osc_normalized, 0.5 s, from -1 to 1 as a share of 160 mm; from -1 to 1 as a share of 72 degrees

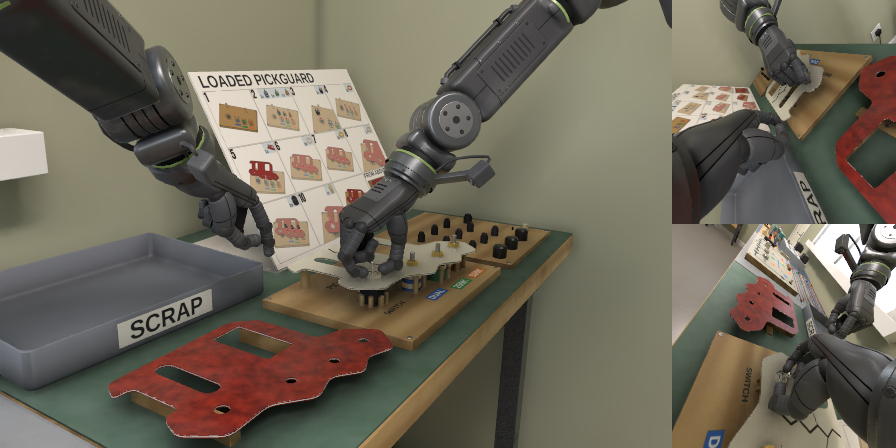R 434 42 29, 1 6 -100, 9 99 6, 7, tips 14 24 90, 15 52 90, 5 36 61, -8 34 54, -18 33 49. L 496 192 65, 13 4 -99, -27 96 0, 0, tips 28 -66 80, 24 -92 102, 5 -33 54, -8 -32 50, -19 -32 46. Base. Camera -69 461 273, 78 -57 -26, -59 -81 1

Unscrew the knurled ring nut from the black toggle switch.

[-0.004, 0.005, 0.006, 0.000, 0.003, 0.434, 1.00, 0.008, 0.023, -0.010, 0.003, -0.016, -0.008, 0.000, 0.001, -0.026, 0.000, 0.000, -0.008, -0.004, 0.001, -0.018, 0.000, -0.006, 0.001, 0.000, 0.000, 0.000, 0.99, 0.000, 0.000, 0.000, 0.000, 0.000, 0.000, 0.000, 0.000, 0.000, 0.000, 0.000, 0.000, 0.000, 0.000, 0.000, 0.000, 0.000, 0.000]
